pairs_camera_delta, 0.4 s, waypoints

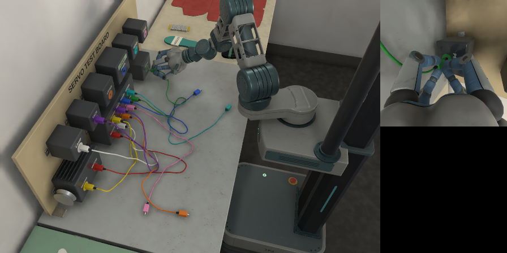R -153 -261 1603, -84 19 51, -16 -98 11, 11, tips 0 -22 155, 10 0 151, 0 9 150, -18 0 155. Base. Camera 1932, 1 -65 -76

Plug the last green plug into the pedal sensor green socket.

position x=-3 y=-1 z=+0 rotation rx=-0.5 ry=-0.1 rz=+0.7 grip=-11 thumb thumb_x=+0 thumb_y=+14 thumb_z=-7 index index_x=-10 index_y=+0 index_z=-6 middle middle_x=+0 middle_y=-9 middle_z=-6 ring ring_x=+20 ring_y=-2 ring_z=-11 | base forward=+0 left=+0 turn_left=+0.0
